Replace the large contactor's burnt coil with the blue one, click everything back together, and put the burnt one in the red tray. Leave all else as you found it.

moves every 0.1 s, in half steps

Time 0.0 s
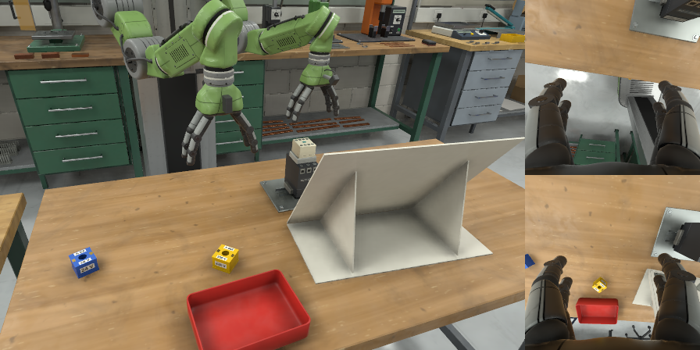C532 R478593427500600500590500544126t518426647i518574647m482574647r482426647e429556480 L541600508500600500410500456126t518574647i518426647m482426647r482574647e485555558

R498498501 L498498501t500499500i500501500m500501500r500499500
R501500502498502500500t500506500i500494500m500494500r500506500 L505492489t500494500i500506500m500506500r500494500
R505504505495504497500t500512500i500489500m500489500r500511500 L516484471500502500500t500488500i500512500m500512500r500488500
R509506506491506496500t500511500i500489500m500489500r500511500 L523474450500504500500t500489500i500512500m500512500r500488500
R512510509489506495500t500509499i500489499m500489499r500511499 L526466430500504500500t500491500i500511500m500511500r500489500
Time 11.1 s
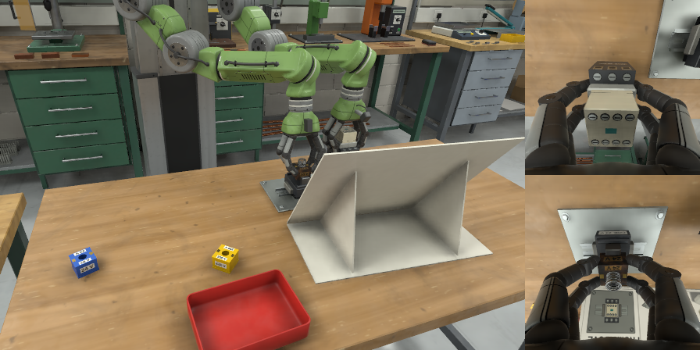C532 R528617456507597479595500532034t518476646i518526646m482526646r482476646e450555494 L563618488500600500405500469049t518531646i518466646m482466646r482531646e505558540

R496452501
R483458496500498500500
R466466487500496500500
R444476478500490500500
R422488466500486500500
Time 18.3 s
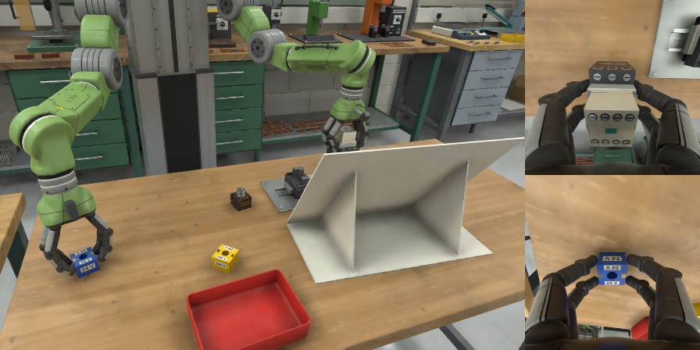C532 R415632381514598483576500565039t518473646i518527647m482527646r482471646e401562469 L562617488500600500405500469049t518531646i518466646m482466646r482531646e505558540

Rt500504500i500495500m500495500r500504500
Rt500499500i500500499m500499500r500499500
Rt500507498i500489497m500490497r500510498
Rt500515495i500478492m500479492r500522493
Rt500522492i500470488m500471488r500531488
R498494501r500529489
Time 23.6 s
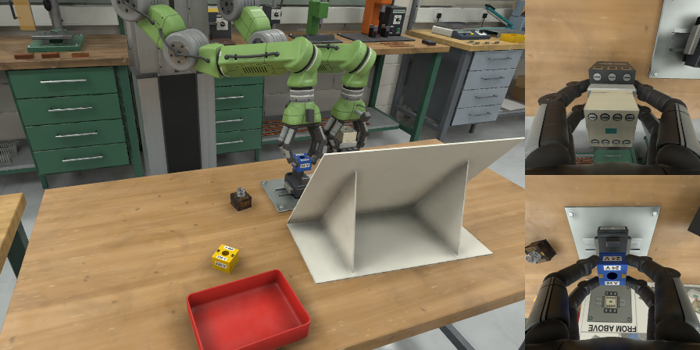C532 R528613456507598479594500534034t518475646i518525646m482524646r482474646e450554494 L562618488500600500405500469049t518531646i518466646m482466646r482531646e505558540

R498508501
R496510501
R496508501
R496508501
R496510501
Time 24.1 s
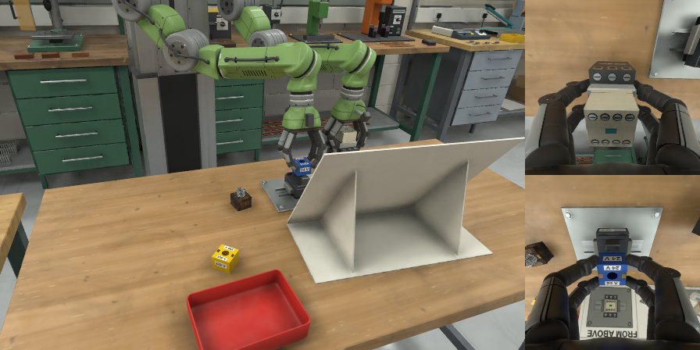C532 R528615456507598479594500534034t518475646i518525646m482524646r482474646e450554494 L562618488500600500405500469049t518531646i518466646m482466646r482531646e505558540

R496510501
R496508501
R496508501
R496508501
R496510501
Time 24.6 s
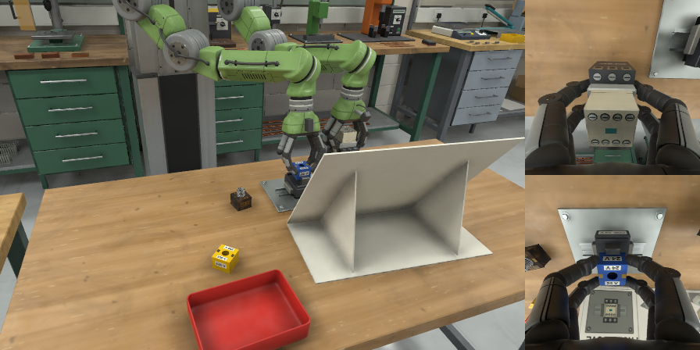C532 R528619456507598479594500534034t518475646i518525646m482524646r482474646e450554494 L562618488500600500405500469049t518531646i518466646m482466646r482531646e505558540

R496510501
R496510501
R496508501
R496508501i500472490r500528489
R496508501
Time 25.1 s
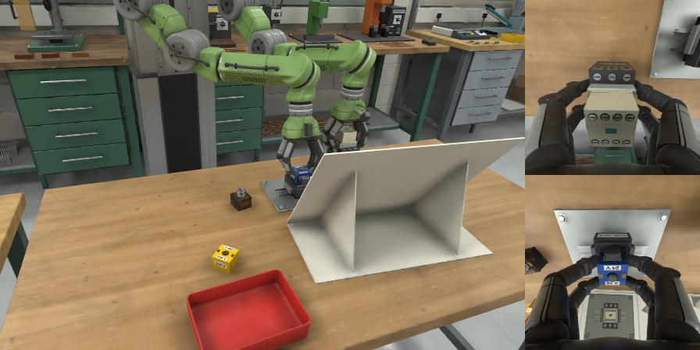C532 R528622456507598479594500534034t518475646i518525646m482524646r482474646e451554494 L562618488500600500405500469049t518531646i518466646m482466646r482531646e505558540

R496504501
R496502501
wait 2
Rt500511497i500484496m500484496r500516495
Rt500501500i500498500m500498500r500502500
Rt500499500i500501500m500501500r500499500
Rt500499500i500501500m500501500r500499500
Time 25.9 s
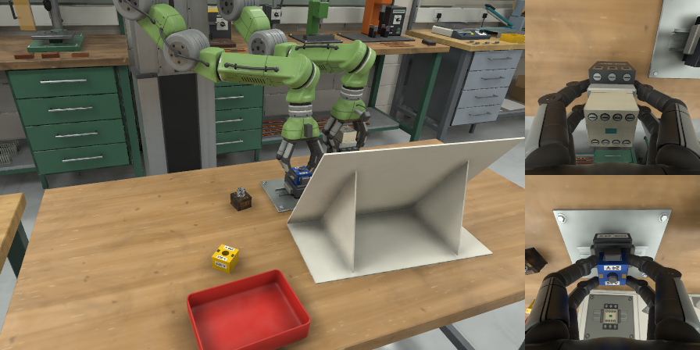C532 R528622456507598479594500534038t518474646i518527646m482526646r482473646e451554494 L562618488500600500405500469049t518531646i518466646m482466646r482531646e505558540

Rt500498500i500501500m500501500r500498500
R498496501t500498500i500502500m500502500r500498500
R498478501t500494500i500506500m500506500r500494500
R496458501m500507500r500495500
R487450495500498500500i500504500m500505500
